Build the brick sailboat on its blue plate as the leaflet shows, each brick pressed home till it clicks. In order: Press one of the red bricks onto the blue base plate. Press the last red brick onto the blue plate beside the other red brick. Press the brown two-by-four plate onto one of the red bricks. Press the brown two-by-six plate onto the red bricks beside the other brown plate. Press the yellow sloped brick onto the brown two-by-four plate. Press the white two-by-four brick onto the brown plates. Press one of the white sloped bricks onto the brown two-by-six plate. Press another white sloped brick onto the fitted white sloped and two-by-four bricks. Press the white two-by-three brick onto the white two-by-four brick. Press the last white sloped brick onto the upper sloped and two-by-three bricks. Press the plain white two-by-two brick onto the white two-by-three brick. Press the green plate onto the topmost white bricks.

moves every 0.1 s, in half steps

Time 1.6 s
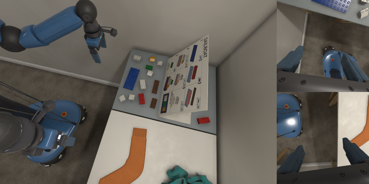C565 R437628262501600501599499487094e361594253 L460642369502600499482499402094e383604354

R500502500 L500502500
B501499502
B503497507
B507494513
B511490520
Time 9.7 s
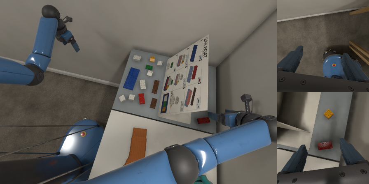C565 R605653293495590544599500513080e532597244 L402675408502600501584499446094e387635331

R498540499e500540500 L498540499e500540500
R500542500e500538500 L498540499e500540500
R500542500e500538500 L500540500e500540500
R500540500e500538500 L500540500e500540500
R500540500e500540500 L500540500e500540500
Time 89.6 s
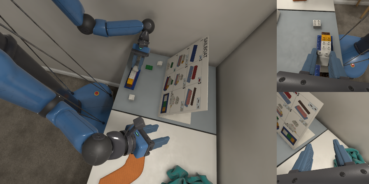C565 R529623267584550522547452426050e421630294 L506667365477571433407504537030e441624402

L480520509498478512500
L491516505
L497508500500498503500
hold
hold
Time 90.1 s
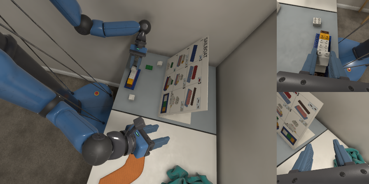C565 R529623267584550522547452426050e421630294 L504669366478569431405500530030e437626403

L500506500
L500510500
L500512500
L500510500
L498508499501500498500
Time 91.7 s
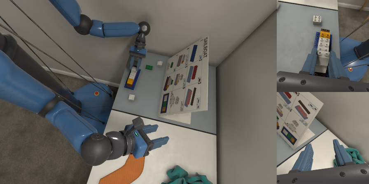C565 R529623266584549522547452426050e421630294 L504672366479570431405501530030e437626403

L500502500
hold
hold
L500498500501498498509
L502480501501490498500
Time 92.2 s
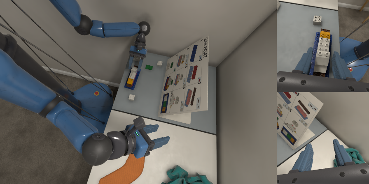C565 R529623267584550522547452426050e421630294 L504672366480570431404501529049e436626403

L506462502500480497500
L512464504497464497500
L517474508497450497500
L518478512494446495500
L518478512492444494500
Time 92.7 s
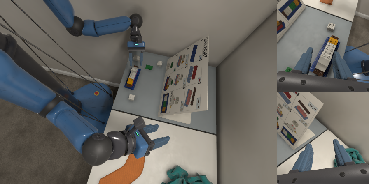C565 R529623267584550522547452426050e421630294 L508663368508568427400504494049e424629403

L516484518493444492500
L516490525495444491500
L511502537495444493500
L505516551497444497500
L502528561498444499500
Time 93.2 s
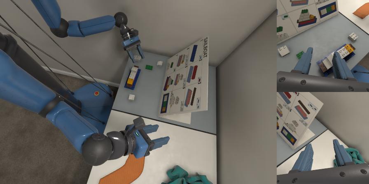C565 R529623267584550522547452426050e421630294 L511661375545564437415508448049e404630401

L501534562497444500500
L502538561493444499500
L504540559490444497500
L503540554489450494500
L504540547489456491500
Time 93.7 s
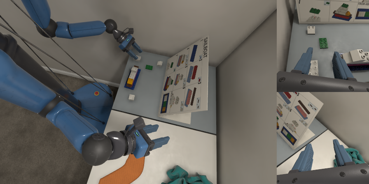C565 R529623267584550522547452426050e421630294 L512670393574559467457503410049e390628398

L501542534492466494500
L500538523495478496500
L498524512498490496500
hold
hold
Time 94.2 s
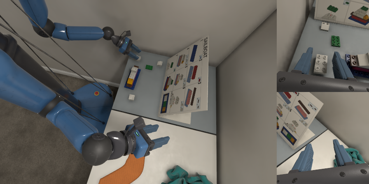C565 R529623267584550522547452426050e421630294 L512677399581554479474500403049e388627398

hold
hold
L500520500
L500536500
L500536500
L500526500500500500460
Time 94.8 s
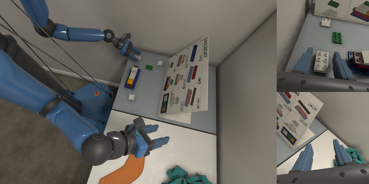C565 R529623267584550522547452426050e421630294 L512683399581554478474500403049e389628398

L498514499499500502460
L500504500500500500460
hold
hold
L500502500500500500461
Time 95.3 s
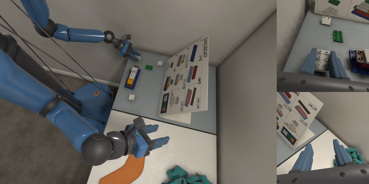C565 R529623267584550522547452426050e421630294 L512684399581554478474500403031e390628398

hold
hold
L500496497
L501470493502504501500
L504444483502514501500
L505434458503532500500
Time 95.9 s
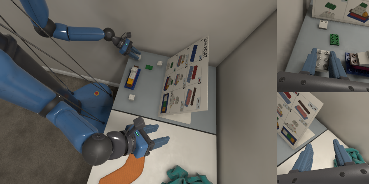C565 R529623267584550522547452426050e421630294 L512678397580555475470501405030e389627398

L506436435506548499500
L499442428507556498500
L488446429507558495500
L478450431502560494500
L469458434500560497500
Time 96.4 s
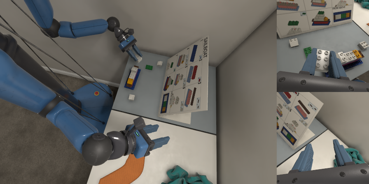C565 R529623267584550522547452426050e421630294 L511663380563555446432507427030e396629400

L467474435500560503500
L470492435499560507500
L477506440500558510500
L483514448501558508500
L487516456499560507500
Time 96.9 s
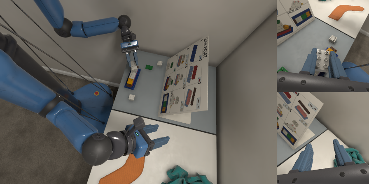C565 R529623267584550522547452426050e421630294 L503659362519558420402503479030e412630402

L489514466498558506500
L492510475497554503500
L492508481496548502500
L494514488496536502500
L498520493497522500500
